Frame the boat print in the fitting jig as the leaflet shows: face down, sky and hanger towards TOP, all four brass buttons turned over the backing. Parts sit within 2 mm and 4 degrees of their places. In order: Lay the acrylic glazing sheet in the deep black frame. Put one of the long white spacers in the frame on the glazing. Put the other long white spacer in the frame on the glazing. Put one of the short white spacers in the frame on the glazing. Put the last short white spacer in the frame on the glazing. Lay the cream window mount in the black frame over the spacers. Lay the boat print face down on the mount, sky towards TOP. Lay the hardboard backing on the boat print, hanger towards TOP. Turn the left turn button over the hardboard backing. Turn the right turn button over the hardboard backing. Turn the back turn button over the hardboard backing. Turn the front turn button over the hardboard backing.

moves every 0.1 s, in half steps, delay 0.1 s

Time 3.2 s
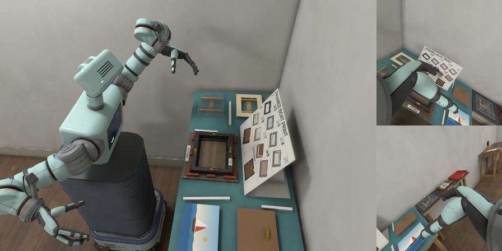C545 R419669330583544534534507406081t513490603i518589604m503590605e320695358 L488634451530547417420465452081t513510603i518411604m503411605e459642540

R500458503e487444498 L500458503e484458504
R500462503e490452496 L501464504e487460504
R500462503e493458490 L500462503e486458505
R500458503e496458487 L500458503e484454504
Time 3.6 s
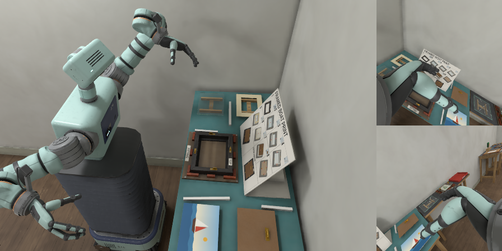C545 R420660330583544534534507406081t513490603i518589604m503590605e317683358 L488626451530547417420465452081t513510603i518411604m503411605e455633541

R500456503e497456486 L500458503e486454503
R499458501499500501500e496458487 L500460503499500501500e486456503
R500464503e497462489 L503468503e487460504
R503474503e497472491 L504478504e491466506
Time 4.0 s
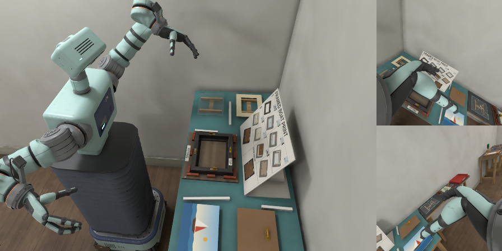C545 R420652329583544534534507406081t513490603i518589604m503590605e316674355 L489617450529547417420464452081t513510603i518411604m503411605e452623541

L503490503e494482503
hold
hold
L500492503500500500500
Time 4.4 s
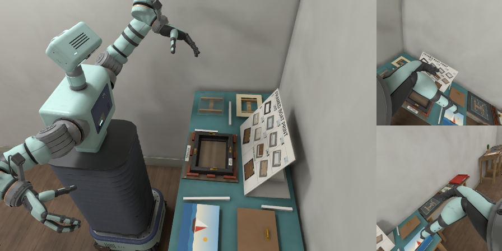C545 R420650330583545533534507406081t513490603i518589604m503590605e316670354 L490616450529547417420464452081t513510603i518411604m503411605e451618542

L499494504
hold
L496498501499500501500
L494504494494504506500
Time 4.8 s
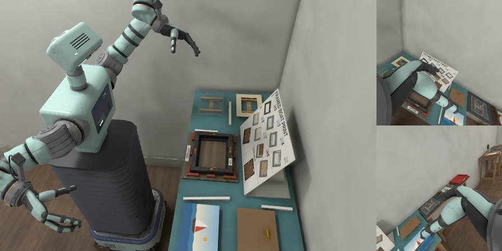C545 R420650329583545533534507406081t513490603i518589604m503590605e316670354 L490616450529547417420464452081t513510603i518411604m503411605e451618542

L495516483487510513500e511514503
L492526472481516521500e517520503
L485534464473520529500e524532505
R500496503 L478536457461522540500e530544505
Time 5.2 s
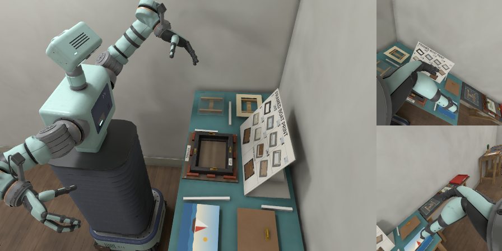C545 R420650329583544533534507406081t513490603i518589604m503590605e316670354 L488621445516540410422449463081t513510603i518411604m503411605e453621542

L470534454453524552500e532554508
L465524456444524563500e534564509
L465510461434522578500e534576515
L473492476427516591500e534588515
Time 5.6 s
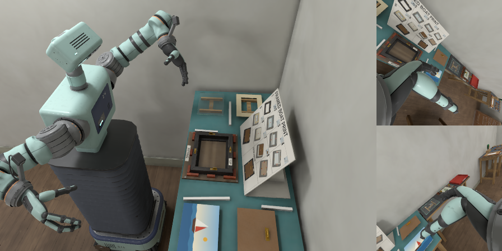C545 R421650329583545533534507406081t513490603i518589604m503590605e316670354 L481627434490504401449414502081t513510603i518411604m503410605e460633543

L492474494421510602500e528596520
L518464516415504616500e521600522
L555466542413498626500e514610523
L592480569412492633500e504614527
